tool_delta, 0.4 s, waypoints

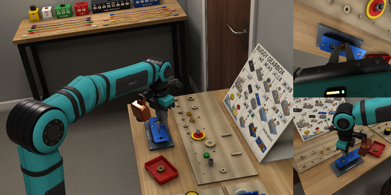R -24 850 1193, 0 100 0, 67 0 -75, 20. Camera 928, -5 53 85, 99 10 0

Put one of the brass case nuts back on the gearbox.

R500500505500500500480
